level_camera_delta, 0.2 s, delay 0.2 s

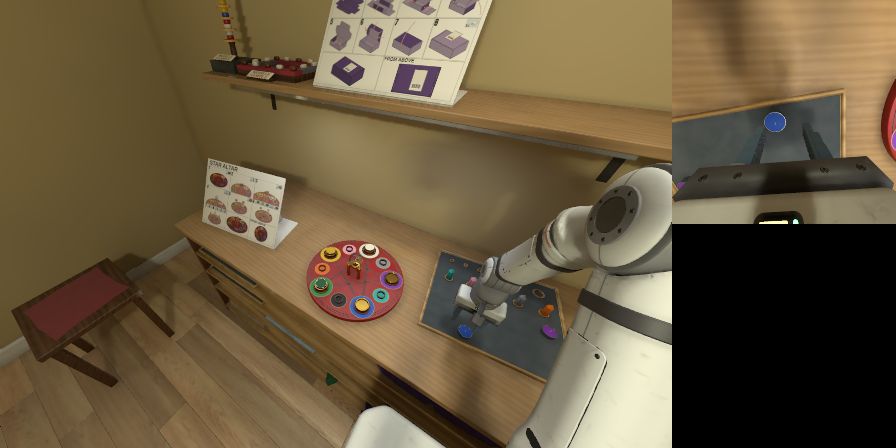R 377 668 340, -1 100 1, -84 -2 55, 52. Base. Camera 743, 0 65 76, 100 0 0

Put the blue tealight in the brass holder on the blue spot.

R515520495500500499500 B500500500
